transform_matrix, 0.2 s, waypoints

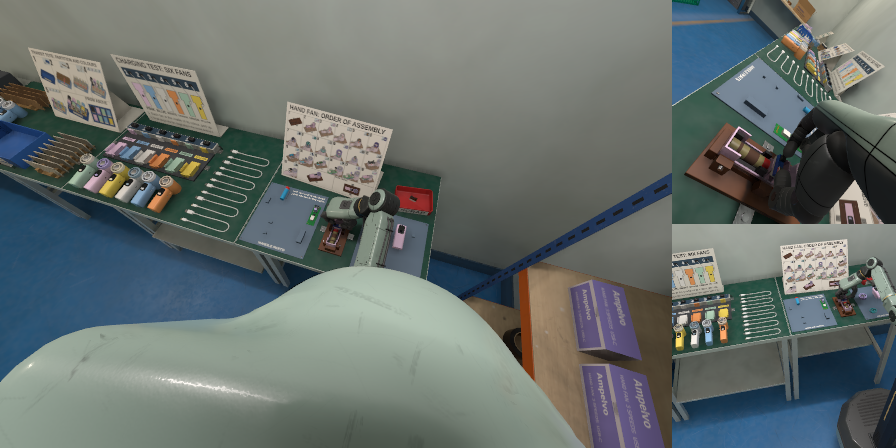R 527 162 857, 11 8 -99, 7 99 8, 11, tips 21 35 129, 23 76 131, 8 54 76, -13 52 67. Base. Head 19 60. Camera 93 21 1649, 47 16 -87, 32 -95 0
matrix: -0.992 0.066 0.109 0.527 0.074 0.994 0.077 0.162 -0.103 0.085 -0.991 0.857; gripper: 0.011; thumb: 0.021 0.035 0.129; index: 0.023 0.076 0.131; middle: 0.008 0.054 0.076; ring: -0.013 0.052 0.067
base: 0.000 0.000 0.000
head: 0.327 1.047

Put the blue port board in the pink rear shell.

matrix: -0.992 0.065 0.105 0.527 0.074 0.994 0.077 0.162 -0.100 0.085 -0.991 0.856; gripper: 0.000; thumb: 0.021 0.041 0.126; index: 0.025 0.069 0.128; middle: 0.008 0.054 0.077
head: 0.324 1.047
